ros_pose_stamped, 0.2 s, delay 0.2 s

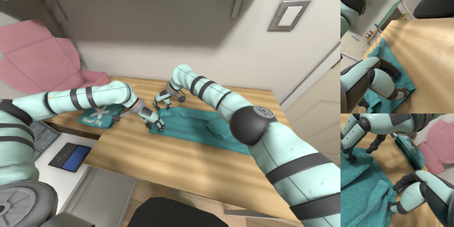R 544 187 21, 0 0 -100, -17 98 0, 32, tips 13 17 104, 18 62 106, 3 61 105. L 423 187 20, 0 -3 -100, 0 100 -3, 32, tips 13 -17 104, 18 -62 105, 3 -62 105. Base. Camera 178 25 443, 62 21 -76, 26 -96 -5
right_pose: {position: {x: 0.5444, y: 0.1867, z: 0.0208}, orientation: {x: -0.088, y: 0.996, z: -0.002, w: 0.002}}
right_gripper: {position: 0.0321}
right_thumb: {thumb_x: 0.0128, thumb_y: 0.0168, thumb_z: 0.1040}
right_index: {index_x: 0.0177, index_y: 0.0618, index_z: 0.1058}
right_middle: {middle_x: 0.0033, middle_y: 0.0613, middle_z: 0.1048}
left_pose: {position: {x: 0.4232, y: 0.1870, z: 0.0202}, orientation: {x: 0.001, y: -1.000, z: 0.017, w: 0.002}}
left_gripper: {position: 0.0321}
left_thumb: {thumb_x: 0.0129, thumb_y: -0.0171, thumb_z: 0.1044}
left_index: {index_x: 0.0176, index_y: -0.0617, index_z: 0.1052}
left_middle: {middle_x: 0.0034, middle_y: -0.0618, middle_z: 0.1052}
base: {forward: 0.0000, left: 0.0000, turn_left: 0.000}

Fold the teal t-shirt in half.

right_pose: {position: {x: 0.5442, y: 0.1861, z: 0.0189}, orientation: {x: -0.088, y: 0.996, z: -0.002, w: 0.001}}
right_gripper: {position: 0.0328}
right_thumb: {thumb_x: 0.0129, thumb_y: 0.0166, thumb_z: 0.1040}
right_index: {index_x: 0.0177, index_y: 0.0619, index_z: 0.1059}
left_pose: {position: {x: 0.4235, y: 0.1870, z: 0.0187}, orientation: {x: 0.001, y: -1.000, z: 0.017, w: 0.002}}
left_gripper: {position: 0.0323}
left_thumb: {thumb_x: 0.0130, thumb_y: -0.0169, thumb_z: 0.1045}
left_index: {index_x: 0.0177, index_y: -0.0614, index_z: 0.1052}
left_middle: {middle_x: 0.0034, middle_y: -0.0615, middle_z: 0.1045}
base: {forward: 0.0002, left: 0.0000, turn_left: 0.000}
